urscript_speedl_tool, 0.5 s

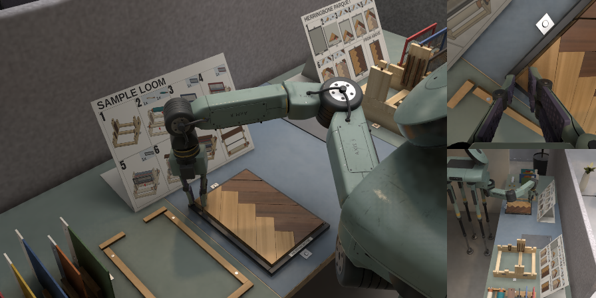R -65 814 846, 13 99 0, 99 -13 -4, 20. Base. Camera 1677, 0 62 79, 100 0 0

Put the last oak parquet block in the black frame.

speedl(in_tool([0.001, -0.001, 0.003, 0.00, 0.00, 0.00]), a=5)
rq_move(180)
set_base([0.000, 0.000, 0.000])
